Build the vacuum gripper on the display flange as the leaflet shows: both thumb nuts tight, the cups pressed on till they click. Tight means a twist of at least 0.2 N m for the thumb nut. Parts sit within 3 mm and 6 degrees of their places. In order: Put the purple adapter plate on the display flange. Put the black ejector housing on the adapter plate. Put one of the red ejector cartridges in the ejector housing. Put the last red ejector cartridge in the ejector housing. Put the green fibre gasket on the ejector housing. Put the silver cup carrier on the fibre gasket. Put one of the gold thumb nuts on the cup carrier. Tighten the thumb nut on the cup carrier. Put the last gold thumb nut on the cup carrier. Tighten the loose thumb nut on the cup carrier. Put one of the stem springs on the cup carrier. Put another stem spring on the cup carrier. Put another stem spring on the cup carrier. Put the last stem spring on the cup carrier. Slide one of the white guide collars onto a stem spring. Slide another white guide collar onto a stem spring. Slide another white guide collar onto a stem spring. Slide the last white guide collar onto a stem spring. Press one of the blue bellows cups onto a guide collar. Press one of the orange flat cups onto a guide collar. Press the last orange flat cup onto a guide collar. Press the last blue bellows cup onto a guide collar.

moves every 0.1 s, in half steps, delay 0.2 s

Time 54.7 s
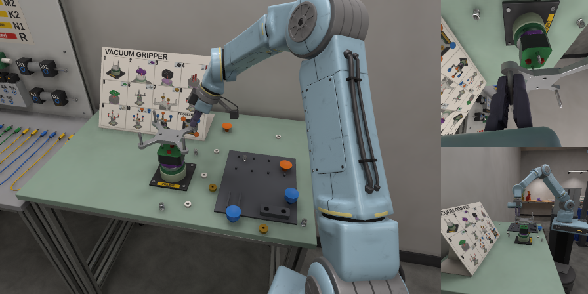C539 R482623424456590497504499400007e544534366

hold
hold
R498504500498502502500
R498508500
R498510500498502502500
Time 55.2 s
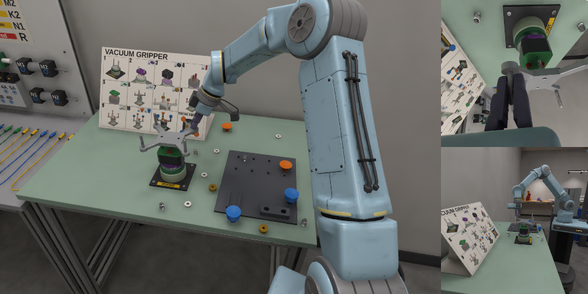C539 R482624424457590497505500400007e544535367

R500510500498502504500
R500510500
R500512500
R498520498
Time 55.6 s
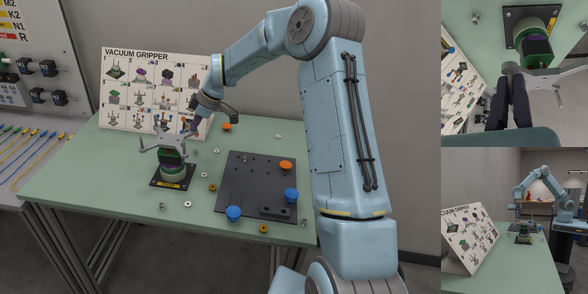C539 R482626424455589497503499400007e544536368

R500528500
R500524500
R500514500
hold
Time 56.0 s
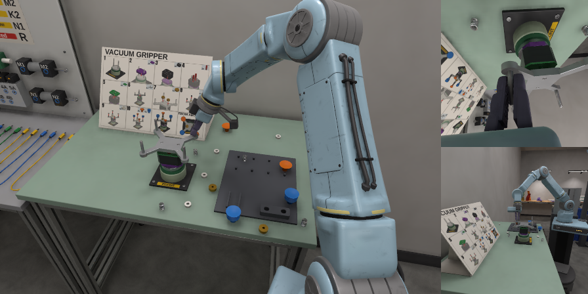C539 R482629424455589497503499400007e544538370

hold
R500500500500500498515
R500500500500500498508
hold
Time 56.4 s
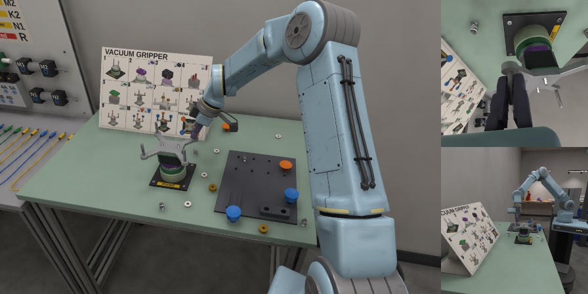C539 R482632424455589497503499400007e544539371

R502502500
R502498500
R510482499
R518466497500500500518
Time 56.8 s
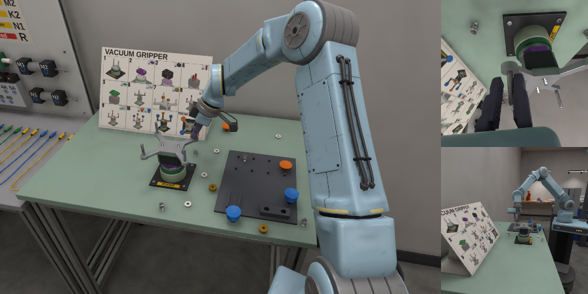C539 R482632424456590497503499400015e543539371

R529458490500502498500
R536464479500506494500
R545492456501514484500
R549524436500518474500
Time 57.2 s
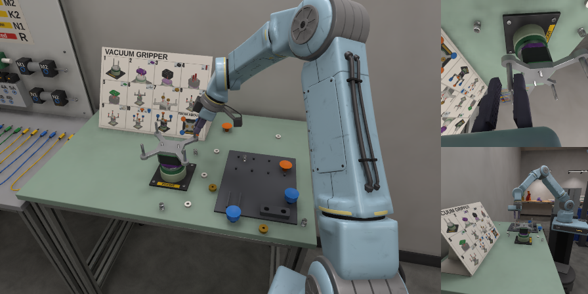C539 R485626423456590497503499400023e546535367

R550538424498520470500
R552540424496522470500
R552538424496522470500
R552538420496522470500
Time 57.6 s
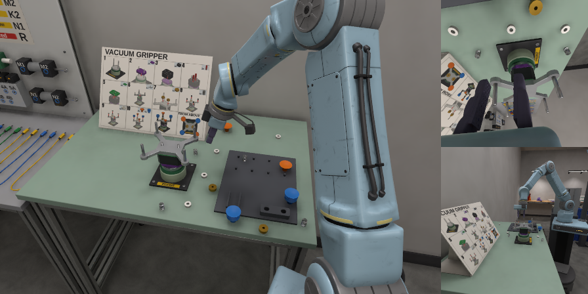C539 R496629410472596502490499401033e543526356

R553538417493522468500
R552538422492522471500
R552540420490522471500
R552538420490522471500
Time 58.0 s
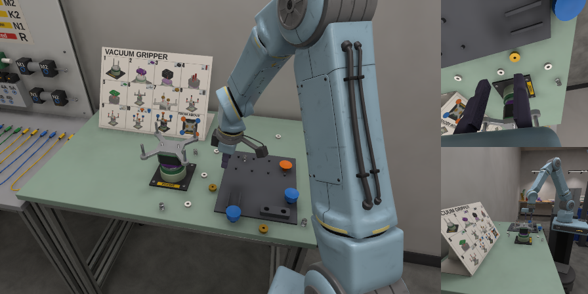C539 R508637394493600501473499404033e534522348

R552538420488522471500
R551538418486522471500
R550542422486520473500
R546546428488518477500
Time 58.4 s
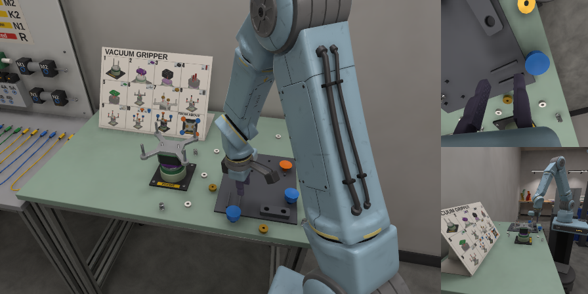C539 R518644378512599494459499409033e525522344

R534544451493512485500
R522540474496506494500
R509524489498502498500
hold
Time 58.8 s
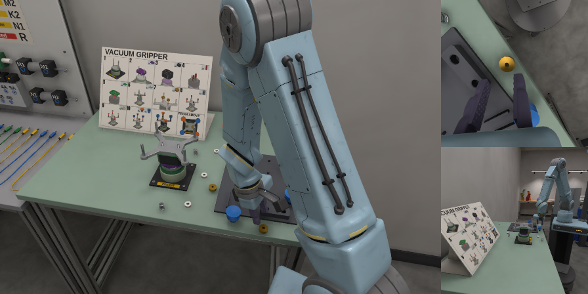C539 R529655362528594482446500416033e516528348

hold
hold
R502506502
R504512502
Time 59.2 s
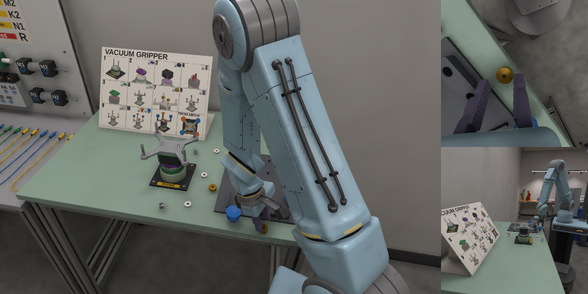C539 R530658360529594481445500416033e514530350

R508520499
R508524495500500500494
R506516498
R504506502
